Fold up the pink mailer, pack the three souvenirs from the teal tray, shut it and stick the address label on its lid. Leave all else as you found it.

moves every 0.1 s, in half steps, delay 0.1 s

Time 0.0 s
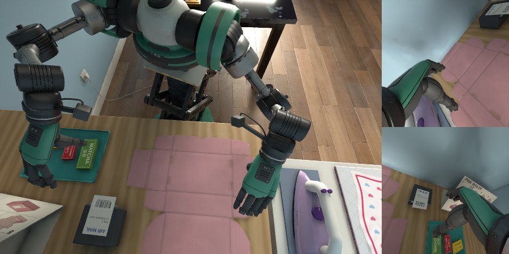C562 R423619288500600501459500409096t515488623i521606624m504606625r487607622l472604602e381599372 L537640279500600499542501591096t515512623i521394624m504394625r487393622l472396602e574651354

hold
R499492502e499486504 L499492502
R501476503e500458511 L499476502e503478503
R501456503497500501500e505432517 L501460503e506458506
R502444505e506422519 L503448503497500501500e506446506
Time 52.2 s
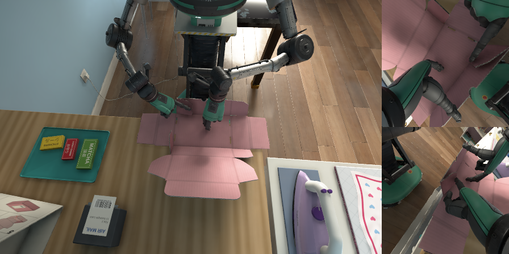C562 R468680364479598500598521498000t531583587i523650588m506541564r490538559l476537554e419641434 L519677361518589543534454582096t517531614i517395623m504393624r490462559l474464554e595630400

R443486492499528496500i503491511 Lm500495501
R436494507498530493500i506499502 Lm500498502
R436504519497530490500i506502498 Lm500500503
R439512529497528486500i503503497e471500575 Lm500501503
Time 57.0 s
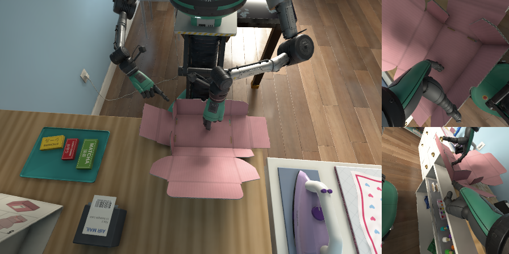C562 R454687393508599493577489437000t531583587i529645596m506541564r490538559l476537554e417639491 L520677361518589543533454582096t517531614i517395623m504393625r490462559l474464554e595630400

R563494474e518530462 Lm502491499
R534484465 Lm502491499
R510480461 Lm502492500
R500482460i500503496 Lm501493500
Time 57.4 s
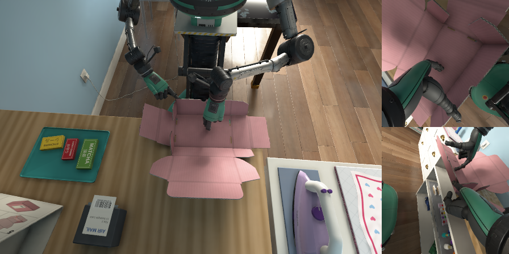C562 R467685388505600495577493436000t531583587i527644596m506541564r490538559l476537554e420645482 L520677361518589543533454582096t517531614i517395623m504393625r490462559l474464554e595630400

R497486461i499505493 Lm501494501
R498492476i497505493 Lm501495501
Ri495505492 Lm501495501
Ri494505492
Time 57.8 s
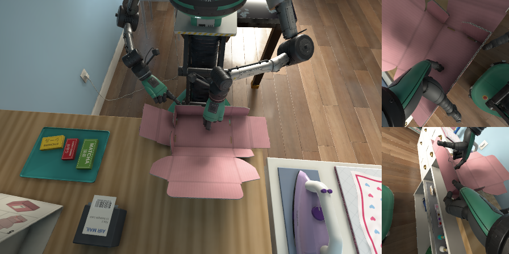C562 R467683382505600496577493437000t531583587i528647593m506541564r490538559l476537554e420647476 L520677361518589543533454582096t517531614i517395623m504394625r490462559l474464554e595630400

Ri494505492
Ri494505492 Lt499499501m501494500
Lt498490505m501493500
R500498494i496502495 Lt498482508
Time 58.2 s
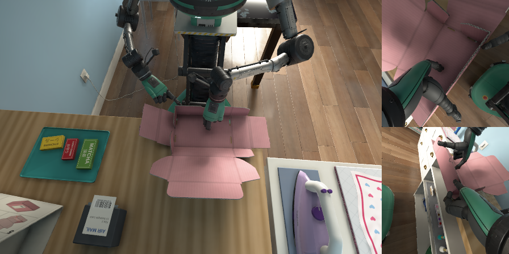C562 R467683383505600495578493437000t531583587i527649590m506541564r490538559l476537554e420646477 L520677361518589543533454582096t517530615i517395623m504394625r490462559l474464554e595630400

Ri496501498 Lt497476507m502493500
Ri497497503 Lt497478506m502492500
Ri497491511 Lt498487503
Ri497489513 Lt498499501
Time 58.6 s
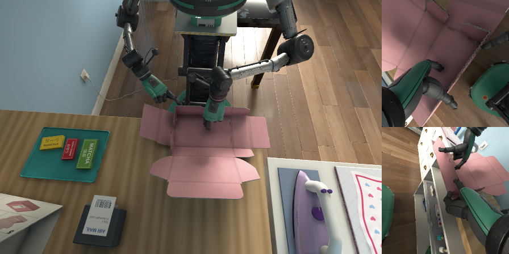C562 R467683382506600495578492438000t531583587i527648591m506541564r490538559l476537554e420646476 L520677361518589543533454582096t514506624i517395623m504394625r490462559l474464554e595630400

Lt498506499
Ri500494507 Lt497505498
Ri501500500 Lt499504499m502491499
Ri502506494 Lt501502500
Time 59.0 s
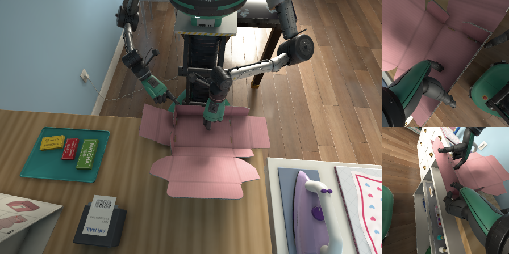C562 R467683382506600495577492437000t531583587i526636605m506541564r490538559l476537554e420647476 L520677361518589542533454582096t511507624i517395623m504394625r490462559l474464554e595630400

Ri502513485 Lt502501500
Ri501513485 Lm502490498
Ri497510487
Ri494505492
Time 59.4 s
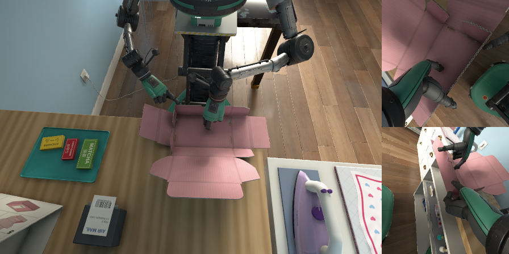C562 R467683382506600495577493437000t531583587i530647593m506541564r490538559l476537554e420647476 L520677361518589543533454582096t512508624i517395623m504394625r490462559l474464554e595630400

Ri491505492 Lm501491499
Ri491501498 Lm501493500
Ri490496504 Lm501495501
Ri491494507 Lm501497502
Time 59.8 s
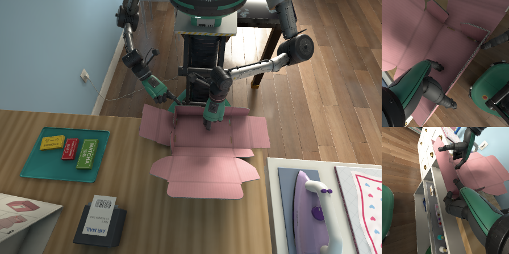C562 R467683383505600495578493437000t531583587i527649590m506541564r490538559l476537554e420646476 L520677361518589543533454582096t512508624i517395623m504393624r490462559l474464554e595630400

R494500506i492489512 Lm501498502
R490502522i495489512 Lm501499502
R473500533i501490511 Lm501498502
R449494535i507497504 Lm501496501
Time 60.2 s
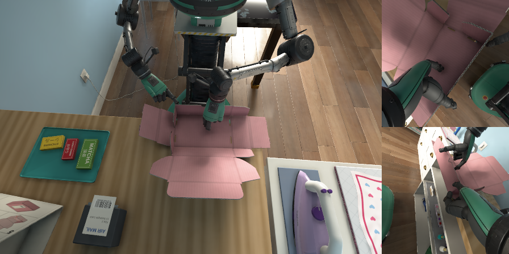C562 R466683385506600495577492437000t531583587i520639601m506541564r490538559l476537554e419645479 L520677361518589543533454582096t512508624i517395623m504395625r490462559l474464554e595630400

R428492534i507505496e481468546 Lt497497500m501495501
R417490530i504508492e487470542 Lt495493500m501493500
R422490521504504495500i501506493 Lt492490499m501492499
R440488508506510489500i500504495 Lt491490499m502491499
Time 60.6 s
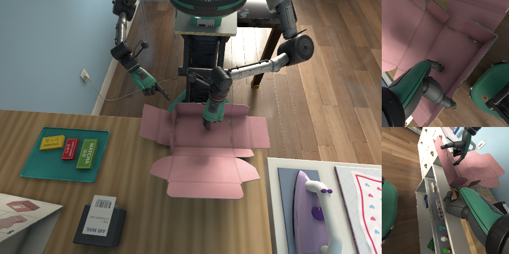C562 R450680393506600495577492436000t531583587i527641600m506541564r490538559l476537554e415638491 L520677361518589542533454582096t510505624i517395623m504394626r490462559l474464554e595630400

R459488496510516484500i500505494 Lt490492499m502491498
R473486486511522481500 Lt491495499m503491498
R481486481512524479500i500503497
R483486481510524478500
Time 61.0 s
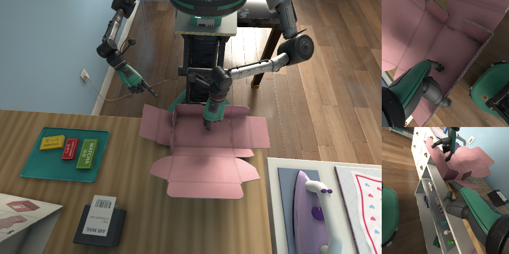C562 R443678392517599499568488428000t531583587i527645596m506541564r490538559l476537554e415638491 L520677361518589543533454582089t501498622i517395623m504393624r490462559l474464554e595630400

R481486481510524478500i500499501
R483488483510524478500i500498502
R483486483510522478500
R483486483511522476500
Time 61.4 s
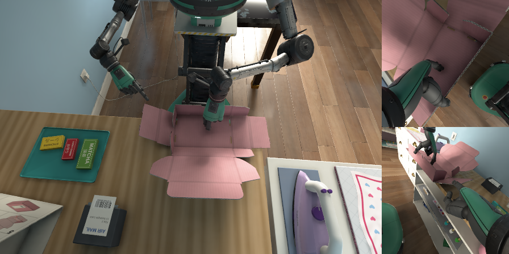C562 R440675389533594502552484416000t531583587i527644596m506541564r490538559l476537554e417640489 L520677361518589543533454582089t499497622i517395623m504393624r490462559l474464554e595630400

R483486483511524476500
R483488483510524478500
R483488483510524478500
R483488483510524478500
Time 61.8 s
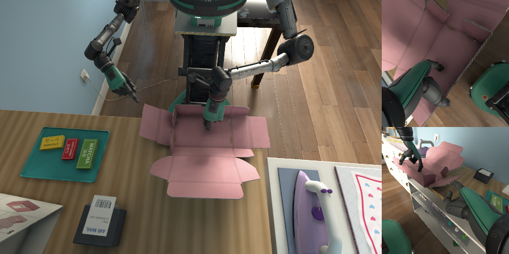C562 R437671386549587502533483407000t531583587i527643597m506541564r490538559l476537554e418642487 L520677361518589543533454582089t499497622i517395623m504393624r490462559l474464554e595630400

R486490486509516482500
hold
hold
Rt500500499
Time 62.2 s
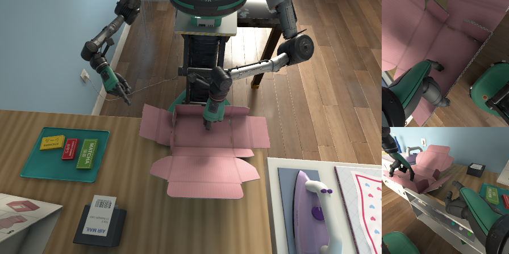C562 R434669383560580500520485403000t531583587i527643597m506541564r490538559l476537554e419643486 L520677361518589543533454582089t499497622i517395623m504393624r490462559l474464554e595630400

Rt500498502i500498502m500499501
R501502498500502500500t499484520i499490511m499498514r500500501
Rt494451538i498481518m499513544r500501503l501500501
Rt488422534i498473521m500547557r500501505l502501503
Rt485423515i498474516m501559543r500502506l502501504
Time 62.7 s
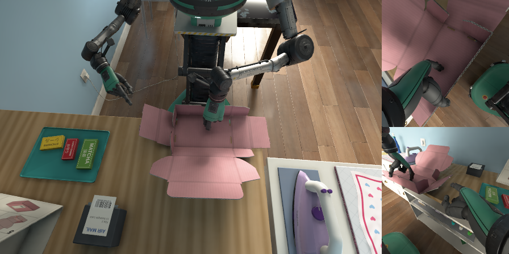C562 R434669383560580500520485403005t530567608i526634607m505538583r490538560l476537554e419643486 L520677361518589543533454582089t499497622i517395623m504393624r490462559l474464554e595630400

Rt489449499i499482509m501548516l502501504
Rm501528502l501501503
Rt498492498l501501501
Rt499497499
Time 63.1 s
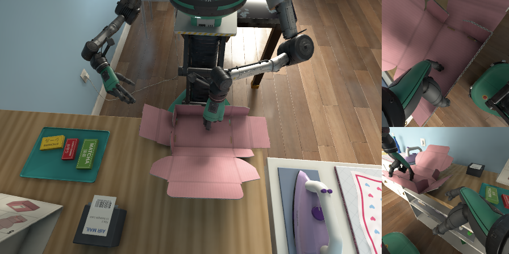C562 R434669383559580500520485403096t516491624i524604625m506600625r490540566l479538559e419643486 L520677361518589543533454582089t499497622i517395623m504393624r490462559l474464554e595630400

hold
Ri500503499
hold
hold
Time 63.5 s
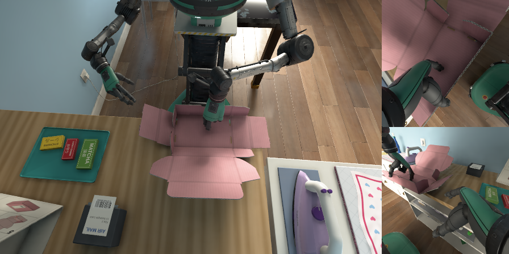C562 R434669383559580500520485403096t515488623i524604625m506606626r490540566l479539559e419643486 L520677361518589543533454582089t499497622i517395623m504393624r490462559l474464554e595630400

hold
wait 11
R501500492503500499500
R500504464506500489500
R500508434511502476500
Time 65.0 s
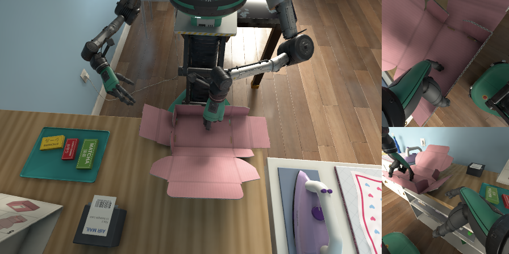C562 R434669382560580501520486403096t515488623i524605624m506606626r490540566l479539559e419643486 L520677361518589543533454582089t499497622i517395623m504393624r490462559l474464554e595630400

R501510420513502471500
R502510418513504471500
R501510420513504471500
R501510420513504471500
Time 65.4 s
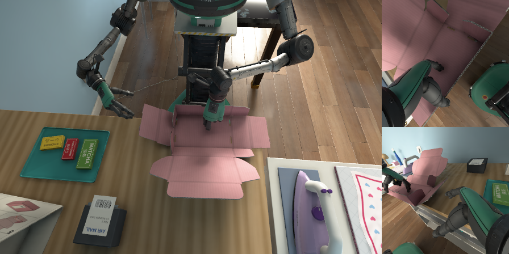C562 R435671364578562507515492401096t515488623i524605624m506606626r490540566l479539559e416646464 L520677361518589543533454582089t499497622i517395623m504393624r490462559l474464554e595630400

R501510420512504472500
R503512420512504472500
R505512421512504472500
R508510420511504476500
